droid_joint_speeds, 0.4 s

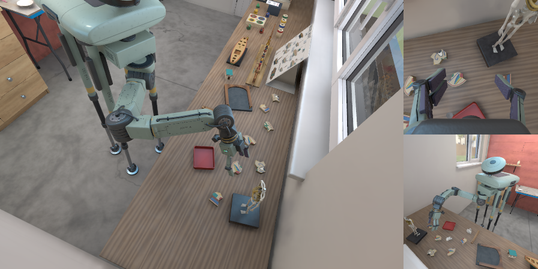R joints 53 101 -76 99 87 -80 40, 835 2 905, 45 10 -89, 15 -99 -3, 99. Torso joints 546. Base. Camera 955 -462 1682, -34 48 -81, 73 68 10

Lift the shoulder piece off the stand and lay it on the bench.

[0.35, -0.24, 0.17, 0.16, -0.28, 0.52, -0.46, 0.18, 0.004, 0.000, 0.000, 0.000]
